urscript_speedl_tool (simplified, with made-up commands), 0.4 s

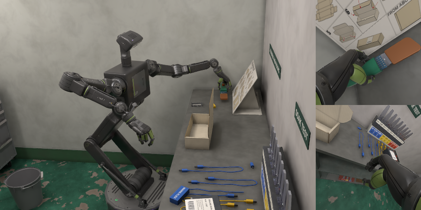R -124 848 1467, 7 100 -1, 88 -7 -46, 30, tips 15 24 124, 24 69 126, 7 69 125, -10 40 66, -22 39 60. L 444 943 2385, -16 99 2, -98 -16 15, 45, tips 15 -20 124, 23 -81 125, 6 -78 125, -10 -43 55, -22 -42 51. Base. Camera 992, -3 40 92, 100 7 0

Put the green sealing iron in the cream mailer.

right: speedl(in_tool([-0.001, 0.000, 0.000, 0.00, 0.00, 0.00]), a=5)
right: rq_move(176)
right: set_thumb([0.000, 0.000, 0.000])
right: set_index([0.000, 0.000, 0.000])
right: set_middle([0.000, 0.000, 0.000])
right: set_ring([0.000, 0.000, 0.000])
right: set_little([0.000, 0.000, 0.000])
left: speedl(in_tool([0.003, 0.020, -0.121, 0.00, 0.00, 0.00]), a=5)
left: rq_move(174)
left: set_thumb([0.000, 0.000, 0.000])
left: set_index([0.000, 0.000, 0.000])
left: set_middle([0.000, 0.000, 0.000])
left: set_ring([0.000, 0.000, 0.000])
left: set_little([0.000, 0.000, 0.000])
set_base([0.000, 0.000, 0.000])
